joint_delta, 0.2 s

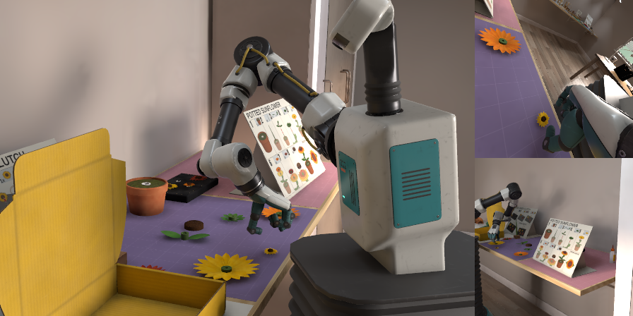R joints -25 124 136 -68 73 33, 174 -286 49, 0 -1 -100, -98 -18 0, 27, tips 16 18 107, 16 76 108, 6 44 74, -10 40 66, -21 40 59. Torso joints 225. Base. Camera 544 1040 573, -20 -95 -24, -98 21 2

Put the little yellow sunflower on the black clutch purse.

R499497498498502499501t499499500i499500500m500500500r500500500l500500500 B500500500
